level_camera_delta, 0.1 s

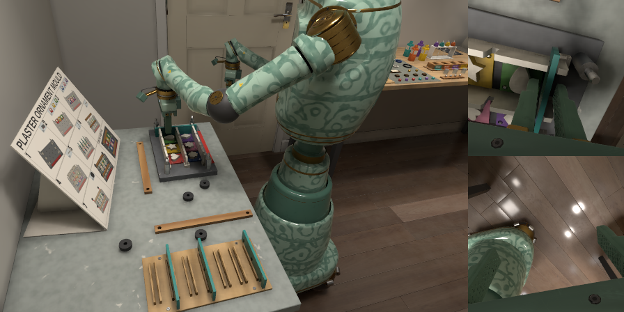R 39 688 1490, 0 100 0, 13 0 99, 110. L -178 627 1030, 0 100 0, -31 1 95, 18. Base. Camera 679, 5 58 82, 100 -8 0

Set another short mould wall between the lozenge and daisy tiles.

R500500500 L500494499500500500500 B500500500
